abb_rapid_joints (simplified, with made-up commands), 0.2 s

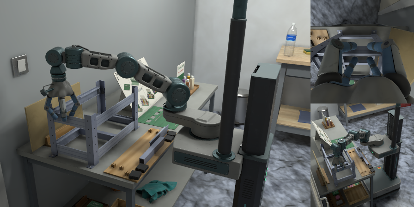R joints 7 -46 51 37 18 93 65, 631 282 215, -2 0 -100, 71 -70 -2, 47, tips 0 -33 157, 33 0 157, 0 33 157, -33 0 157. Torso joints 583. Base. Camera -263 1274 791, 38 -84 -38, -91 -42 1
MoveAbsJ [6.7,-45.5,51.2,36.8,18.4,92.8,65.3], v10, fine, tool0;
g_MoveTo 47.4;
Set_thumb [0.0,-33.2,157.3];
Set_index [32.9,0.0,157.0];
Set_middle [0.0,33.2,157.1];
Set_ring [-32.8,0.0,157.3];
Set_torso [582.9];
Set_base [0.0,0.0,0.0];

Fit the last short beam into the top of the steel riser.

MoveAbsJ [3.0,-40.6,47.7,39.9,15.5,93.2,66.8], v100, fine, tool0;
g_MoveTo 43.2;
Set_thumb [0.0,-30.2,157.3];
Set_index [30.9,0.0,157.0];
Set_middle [0.0,30.2,157.1];
Set_ring [-29.8,0.0,157.3];
